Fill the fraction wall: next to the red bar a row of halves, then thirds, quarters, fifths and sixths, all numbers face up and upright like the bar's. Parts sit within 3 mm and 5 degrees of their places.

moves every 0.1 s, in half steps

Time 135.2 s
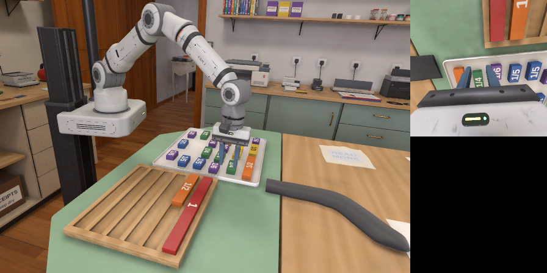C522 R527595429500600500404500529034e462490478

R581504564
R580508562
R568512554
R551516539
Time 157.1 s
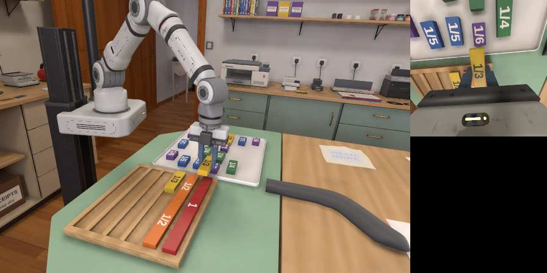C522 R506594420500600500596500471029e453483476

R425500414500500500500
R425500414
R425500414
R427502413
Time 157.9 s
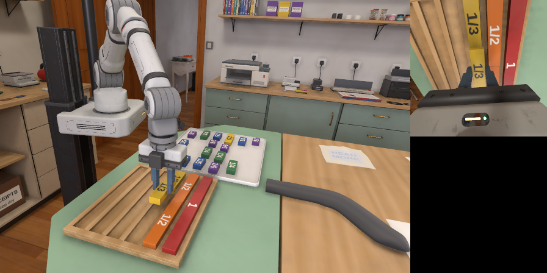C522 R478596388500600500596500471029e438490458

R488510488
R498510496
hold
hold
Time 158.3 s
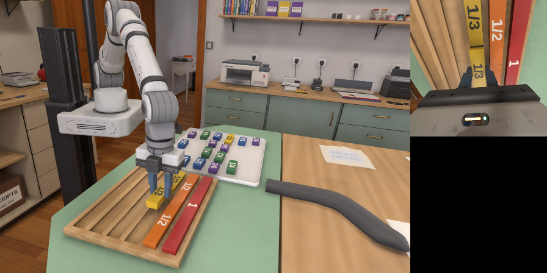C522 R477597387500600500596500471029e438492456

hold
R501508502
R501518502
R499524503
R499524503
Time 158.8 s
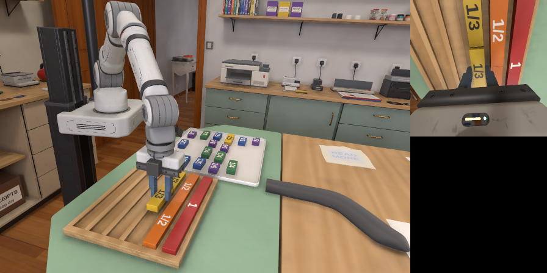C522 R477600387500600500596500471029e438493456

R502516504
R502510504
R501504502
hold
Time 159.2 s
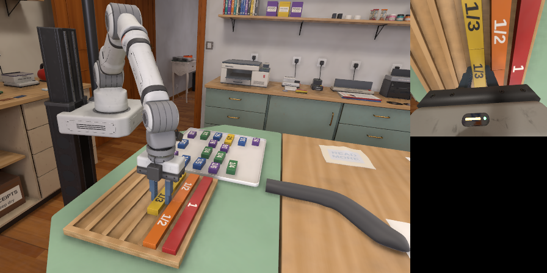C522 R477603387500600500596500472029e439494455

hold
R501500502500500500510
R501500502500500500505
hold
hold
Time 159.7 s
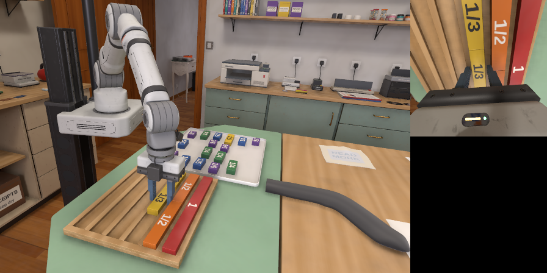C522 R477603388500600500596500472039e439494455

R500488500
R500470500
R505462513
R516468532
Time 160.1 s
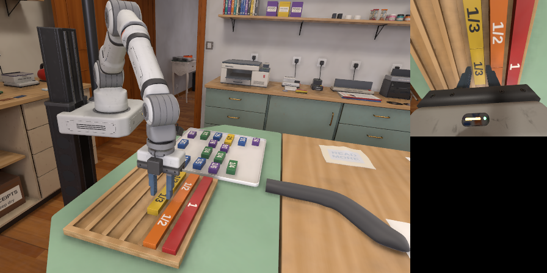C522 R478598389500600500596500472034e438491457

R529480559
R541486583
R544490596
R546494600
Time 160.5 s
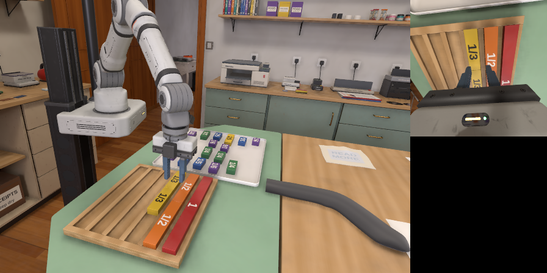C522 R484595402500600500596500472034e442483466

R548498599
R548500599
R549500601
R548498599500498500500
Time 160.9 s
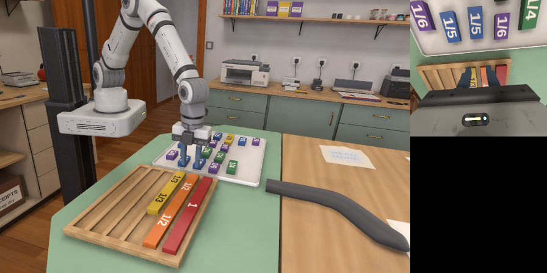C522 R496595426500600500596500471034e447476478

R548498599
R548500599
R546500600
R548500599
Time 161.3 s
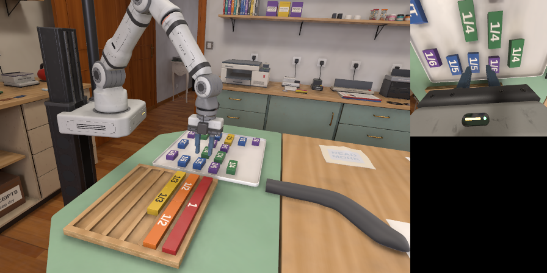C522 R506595448500600499596500472034e452473489

R548500599
R548500599
R548498599
R548498599
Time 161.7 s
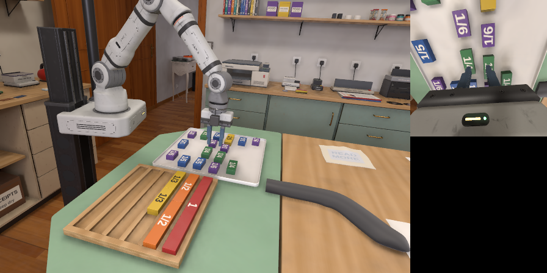C522 R517595469500600499596500472034e457471500

R548500599
R548504599
R547506597
R546508596
